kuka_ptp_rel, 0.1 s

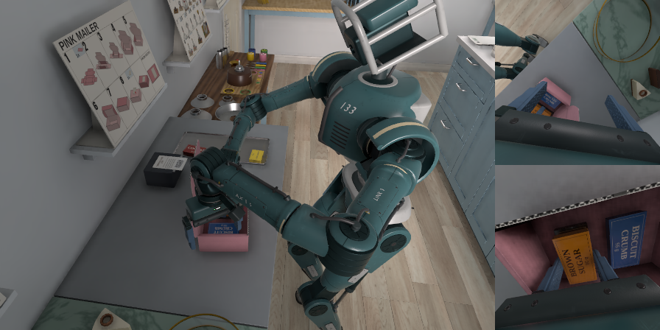R joints 63 16 -83 88 58 -87 77, 456 -19 33, 10 -1 -99, 11 99 0, 54. L joints 93 52 -86 96 93 -97 -22, 483 266 235, -1 1 -100, 92 39 0, 110. Torso joints 419. Base. Camera 466 807 869, -9 -78 -62, -99 11 0

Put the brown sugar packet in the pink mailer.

R: GRIP(66.7)
